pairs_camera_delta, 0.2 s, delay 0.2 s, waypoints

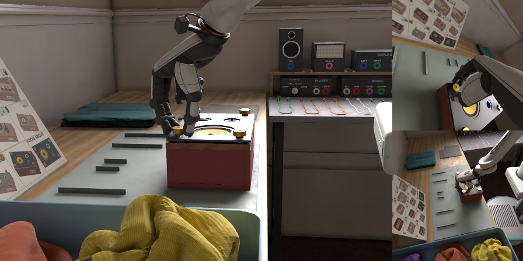R -35 -10 967, 4 97 23, -70 -14 70, 27, tips 21 42 176, 34 91 178, 9 91 177, -14 57 93, -30 56 84. Base. Camera 347, -2 -97 -23

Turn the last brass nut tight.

position x=+1 y=-1 z=+0 rotation rx=-0.7 ry=-18.5 rz=-3.4 grip=-1 thumb thumb_x=-1 thumb_y=+0 thumb_z=+0 index index_x=+1 index_y=-1 index_z=+0 middle middle_x=+0 middle_y=+0 middle_z=+1 ring ring_x=+0 ring_y=+0 ring_z=+0 little little_x=+1 little_y=+1 little_z=-1 | base forward=+0 left=+0 turn_left=+0.0
